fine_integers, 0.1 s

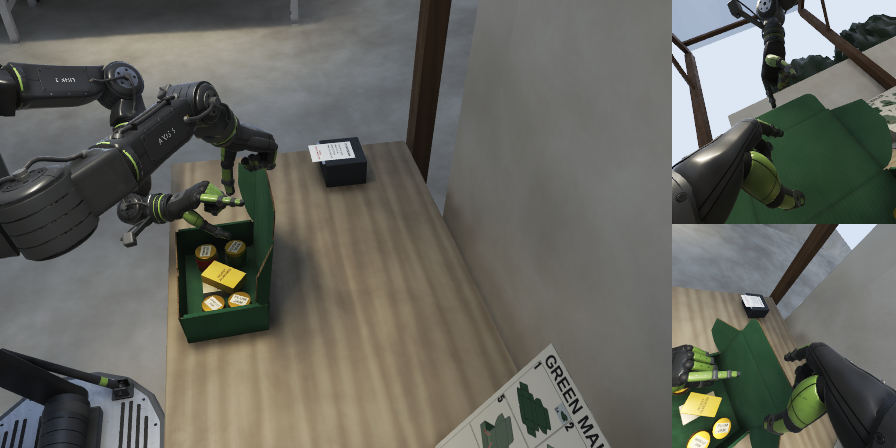R 557 -27 330, -1 -2 -100, 82 58 -2, 54, tips 14 0 124, 21 105 125, 5 33 72, -9 37 59, -21 38 55. L 511 45 172, 85 -36 -38, -37 11 -92, 57, tips 14 0 124, 21 -105 124, 5 -40 64, -9 -38 59, -21 -38 55. Base. Camera 529 -906 989, 16 73 -67, 98 -20 1
55722,-2738,32959,-14468,-27883,388,5353,1444,40,12422,2075,10483,12451,543,3303,7170,-950,3745,5946,-2081,3776,5467,51131,4517,17157,-12606,18187,-12497,5745,1448,-29,12434,2066,-10524,12436,536,-4024,6403,-938,-3803,5885,-2088,-3757,5458,0,0,0

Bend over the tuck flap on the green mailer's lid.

55731,-2782,32951,-14491,-27860,379,5422,1451,38,12422,2075,10605,12405,543,3454,6963,-970,3761,5937,-2048,3807,5566,51255,3872,16725,-11961,18068,-12664,5733,1453,-27,12434,2059,-10527,12452,538,-3956,6454,-958,-3837,5915,-2041,-3763,5477,-1,-8,2
